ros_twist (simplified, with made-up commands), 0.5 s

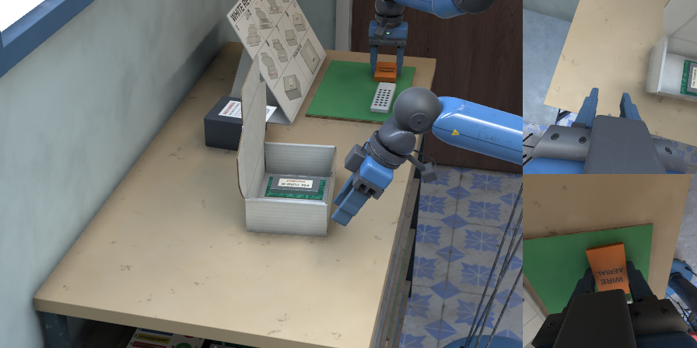R 339 -639 29, 0 0 -100, -99 12 0, 55. L 461 219 151, 50 -3 -87, -6 -100 0, 40. Base. Camera 492 1469 976, 7 -85 -52, -100 -7 -2

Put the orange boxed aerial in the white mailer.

right_twist: {linear: {x: 0.031, y: 0.091, z: 0.194}, angular: {x: -0.01, y: 0.00, z: 0.14}}
right_gripper: {position: 0.053}
left_twist: {linear: {x: 0.000, y: 0.000, z: 0.000}, angular: {x: 0.00, y: 0.00, z: 0.00}}
left_gripper: {position: 0.040}
cmd_vel: {linear: {x: 0.000, y: 0.000}, angular: {z: 0.000}}
